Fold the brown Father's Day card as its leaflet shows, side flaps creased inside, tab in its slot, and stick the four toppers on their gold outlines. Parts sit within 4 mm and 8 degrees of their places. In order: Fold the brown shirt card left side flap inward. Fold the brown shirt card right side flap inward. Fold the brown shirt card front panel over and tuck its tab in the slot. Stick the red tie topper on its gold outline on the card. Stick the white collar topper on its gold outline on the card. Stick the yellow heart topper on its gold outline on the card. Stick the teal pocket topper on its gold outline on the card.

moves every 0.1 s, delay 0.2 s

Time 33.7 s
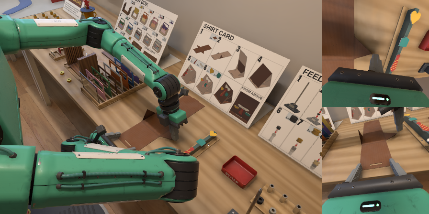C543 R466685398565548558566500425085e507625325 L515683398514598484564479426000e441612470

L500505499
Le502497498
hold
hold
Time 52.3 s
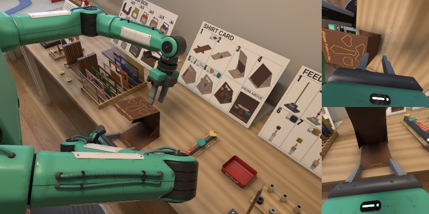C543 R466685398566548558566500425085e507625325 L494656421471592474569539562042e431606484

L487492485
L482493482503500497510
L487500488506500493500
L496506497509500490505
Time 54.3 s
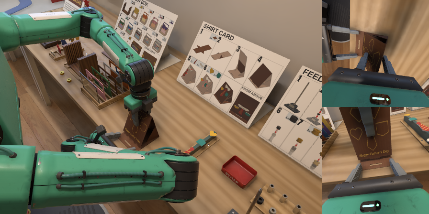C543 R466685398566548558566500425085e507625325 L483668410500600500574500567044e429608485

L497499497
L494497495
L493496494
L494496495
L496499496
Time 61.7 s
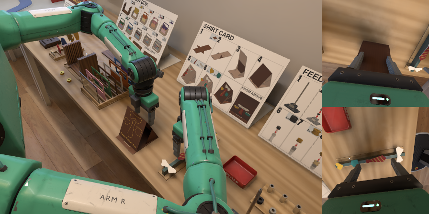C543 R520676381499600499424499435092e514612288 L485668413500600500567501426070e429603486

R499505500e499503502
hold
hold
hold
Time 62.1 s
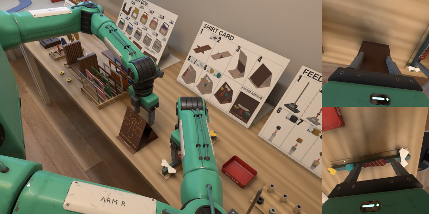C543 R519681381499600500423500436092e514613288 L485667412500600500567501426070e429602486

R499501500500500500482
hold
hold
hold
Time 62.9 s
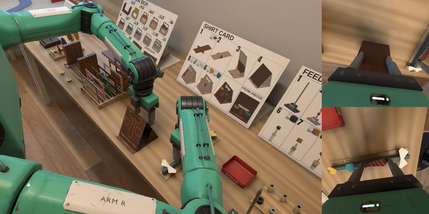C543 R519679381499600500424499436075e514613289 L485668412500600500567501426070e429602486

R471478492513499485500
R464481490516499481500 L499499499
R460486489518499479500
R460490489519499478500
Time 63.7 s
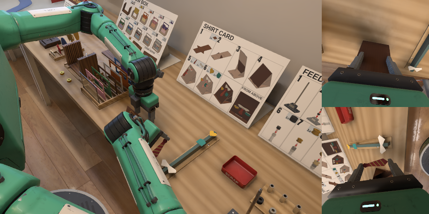C543 R492664374547577543442564449075e507619267 L485668412500600500567501426070e429602486

R470505519511499486500e493535527
R473506528509499489500e494533538
R474508533508500491500e493533544
R475508535507500492500
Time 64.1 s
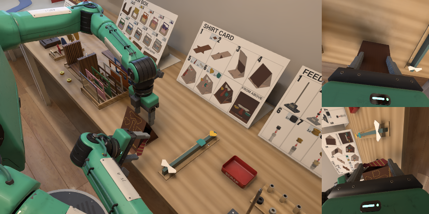C543 R480666381560557556457582462075e503634276 L485668412500600500567501426070e429603486

R475508535506499492500
R476507535506499492500
R480506527505500493500
R490503513e495507517
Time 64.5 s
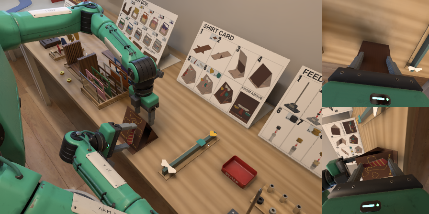C543 R471669394565546560466589469075e499644290 L485668412500600500567501426070e430603486

hold
R500499499
hold
R502500502
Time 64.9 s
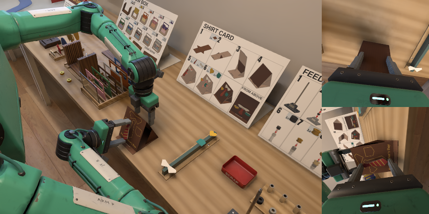C543 R467671399568541561470591473075e496649299 L485668412500600500567501426070e429603486

R507502507
R509503509
R508503508
R506503506501499501500
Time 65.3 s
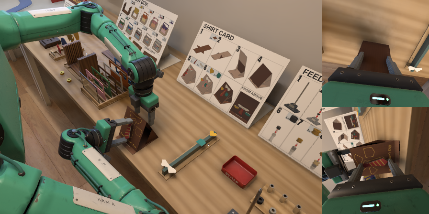C543 R469671401568541561470591472075e496648300 L485668412500600500567501426070e429603486

R506503505
R505503504500500500500
hold
R502502502500500499507
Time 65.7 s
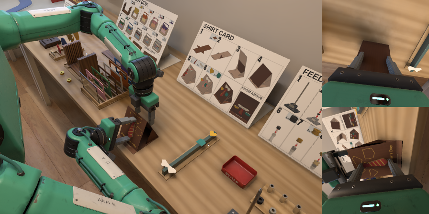C543 R471672403567541562469591473075e497648300 L485667413500600501567500426070e429602486

R501501500
R500501499
hold
hold
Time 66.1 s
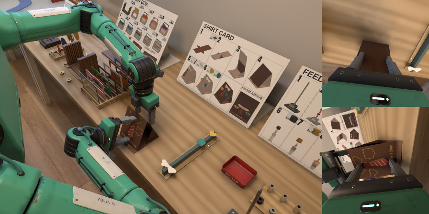C543 R471672403567541562469591473082e496648300 L485667413500600501567500426070e429602486

hold
hold
R499500499
R498499498
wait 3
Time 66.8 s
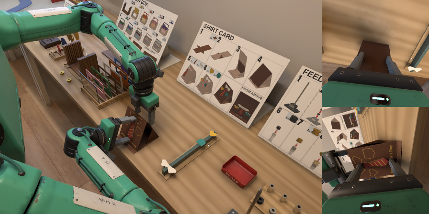C543 R471672403567541562470591473082e496648300 L485667413500600500567500426070e429602486

R499499499
R498498499
hold
R499499499
hold
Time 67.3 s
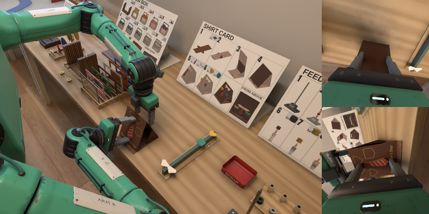C543 R471672403567541562470591473082e496648300 L485668412500600500567501426070e429603486

hold
R499499500500500500492
hold
hold
R499500499500500500497
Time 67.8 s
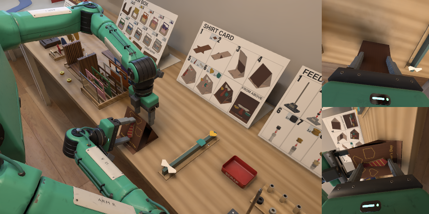C543 R471672402567541562470591473075e496648299 L485668412500600500567501426070e429603486

hold
R499499499500500500496
R500499500500500500508
R500500500
R500501499
R500501499e502497501
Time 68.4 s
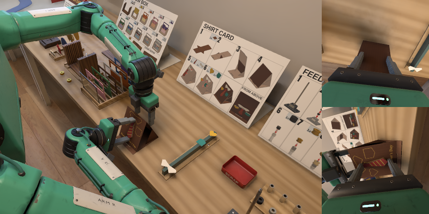C543 R471672402567541562470591472075e496648299 L485668412500600500567501426070e429603486

R501501501
R503501504
R505502505
R505503504
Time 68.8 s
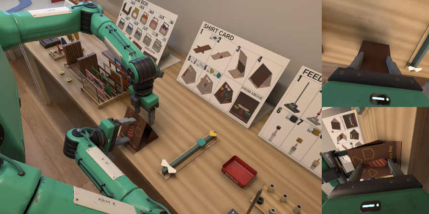C543 R471673403567541562470591473075e497647300 L485667413500600500567500426070e429602486

hold
hold
R501501500500500500514
R499500498500500500507
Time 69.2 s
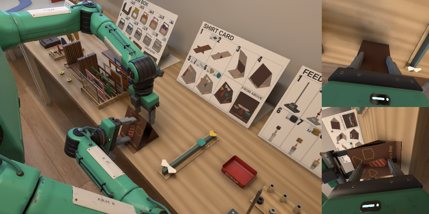C543 R472673403567541562470591472075e497647300 L485667413500600501567500426070e429602486

R499499498
R499500499
hold
hold
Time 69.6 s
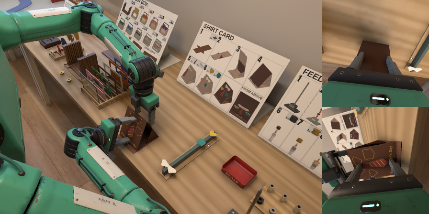C543 R471673403567541562470591472082e497648300 L485668413500600500567500426070e429603486

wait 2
R491494490
R485488479498499500500
R496487470491496499500e512483481
R513489465484492499500e522465469
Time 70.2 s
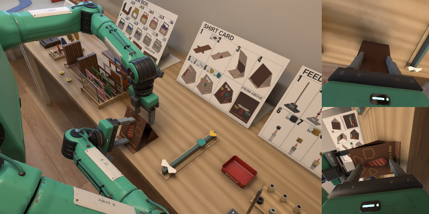C543 R468670398567542562470591471082e496648298 L485668413500600500567500426070e429603486

R526491461480490499500e526453457
R529492461479490499500e523449454
R526492468481490499500
R520494476484490500494
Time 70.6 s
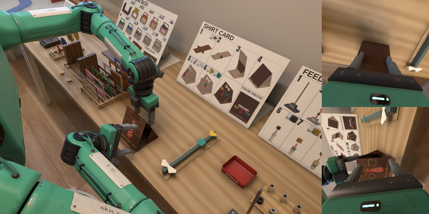C543 R475667385560554559476582449082e503636287 L485668412499600500567501426070e429603486

R517496482484488501500
R517497484483485502490
R518498487481482503500
R519499489480479504494
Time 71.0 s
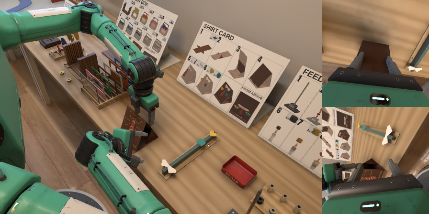C543 R484665375551568553487567427071e509618272 L485668412500600500567501426070e429603486

R519500491478475505500
R519501492476473506494
R517500496477474507500
R515500498479475507494
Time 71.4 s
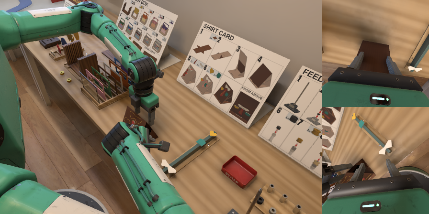C543 R494666370527587540516537409059e512593265 L485668412500600500567501426070e429602486

R514501497480475507500
R514502496479475506492
R514504497480477506500
R512506498482479505500e507489533
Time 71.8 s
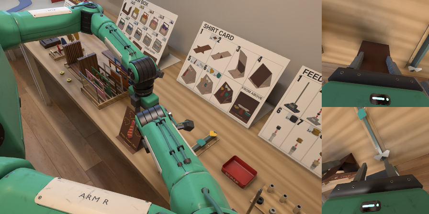C543 R500667369509597522543516411045e514583270 L485668412500600500567501426070e429602486

R508511498488485503500e505496524
R503514499494492501500
R500511499497497501500
hold
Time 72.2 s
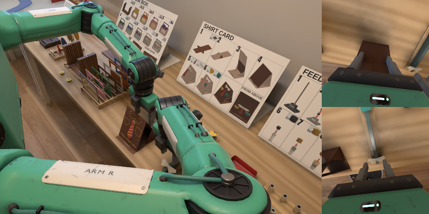C543 R505671368500600502565501424045e516578282 L485668412500600500567501426070e429603486

hold
hold
R498512498500500499500
R497523497
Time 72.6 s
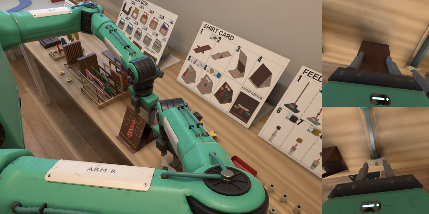C543 R505672368499600500566500425045e517579284 L485668412500600500567501426070e429603486

R498522497500499499500
R499512499
R499504500
hold
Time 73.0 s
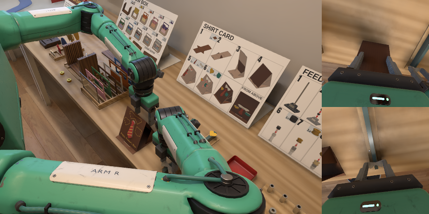C543 R504680368500600500566500425045e517584285 L485668412500600500567501426070e429603486

hold
hold
R499499500501500500510
R499498500501500500540
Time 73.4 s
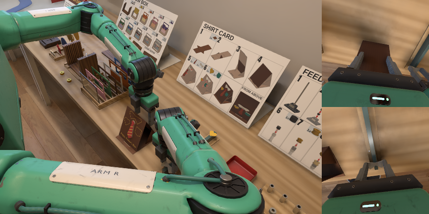C543 R504680368500600500566500425045e517584285 L485668412500600500567501426070e429603486

R499497500
hold
hold
hold
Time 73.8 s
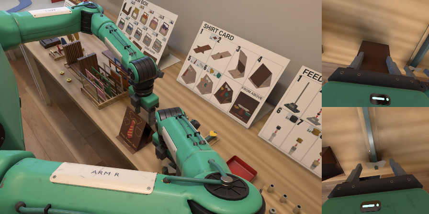C543 R504680368500600501566500425085e517584284 L485668412500600500567501426070e429603486

R499501500
R499503500500500500491
hold
hold
hold
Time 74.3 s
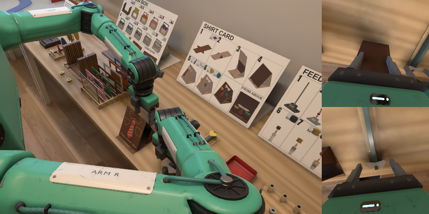C543 R504681368500600501566500425076e517584284 L485668412500600500567501426070e429603486

R499499500500500500490
hold
R499497500
R498486500500500499500
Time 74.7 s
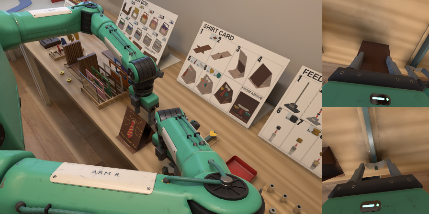C543 R504681368500600501566500425067e517584284 L485668412500600500567501426070e429603486

R496474500501500498500
R491470502506500492500e498483489
R484474503512500486500e497486485
R502506499497500503500e501507505
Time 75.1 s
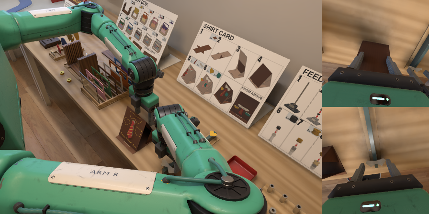C543 R504675368502600501566500425066e517581283 L485668412500600500567501426070e429603486

Re503512511
hold
hold
hold
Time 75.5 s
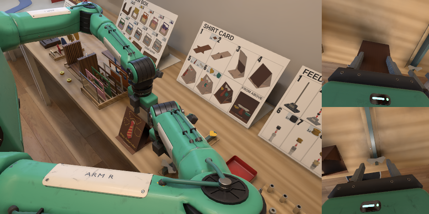C543 R504674368502600502566500425066e517581283 L485668413499600500567501426070e429602486

R499503498500501501517
R501510498499502502500
R501513499499501502500
R500512500
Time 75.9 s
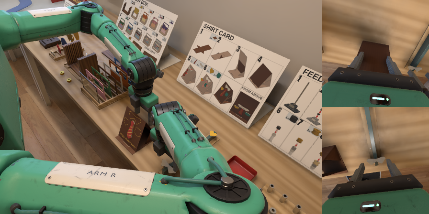C543 R503675367502600502566500425078e517581282 L485667412500600500567501426070e429602486

R499509500
R499506500
hold
hold
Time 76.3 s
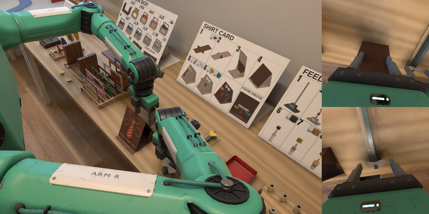C543 R504680367500600501565501424083e517584283 L485668412500600500567501426070e429602486

hold
hold
R499500500500500500492
hold
hold
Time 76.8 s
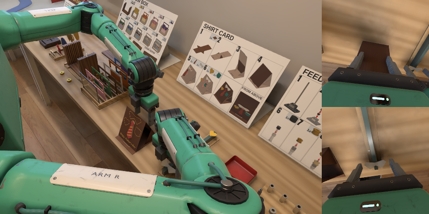C543 R504681367500600501565501424081e517585283 L485668412500600500567501426070e429602486

hold
R499499499500500500491
hold
R499499499
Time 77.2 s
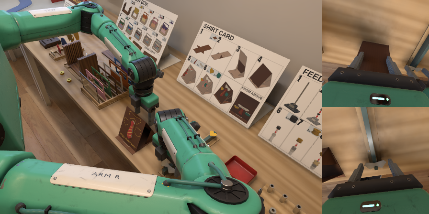C543 R504681367500600501566501424067e517585284 L485668412500600500567501426070e429602486

hold
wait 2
R499499500500500500506
hold
R499498500
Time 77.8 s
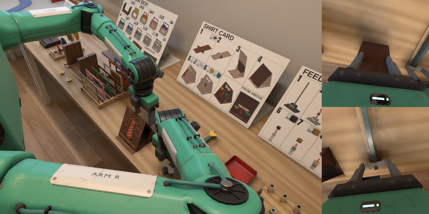C543 R504681367500600501565501424068e517585283 L485668412500600500567501426070e429602486

hold
hold
hold
R499499500500500499493
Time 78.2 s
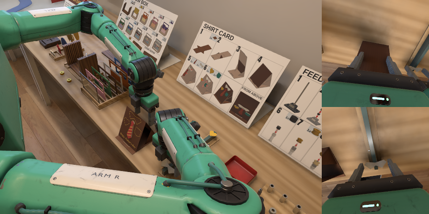C543 R504681367500600501565501424073e517585283 L485668412500600500567501426070e429602486

hold
hold
R499499500500500500497
hold
hold
R499500500500500500496
R499500500500500500508
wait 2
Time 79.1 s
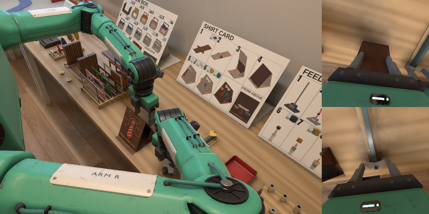C543 R504681367500600501565500424067e517585284 L485668412500600500567501426070e429602486

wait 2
R499486499
R497474500501500499500
R492470502506500494500e498482489
R486474503510500488500e497487488
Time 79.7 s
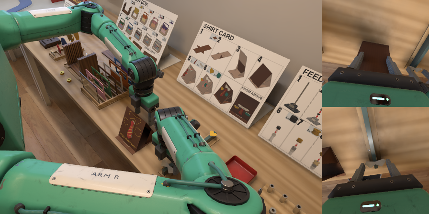C543 R504677367500600501565500424065e517584283 L485668412499600500567501426070e429602486

R502506499497500502500e501507506
Re503512510
hold
R499498500
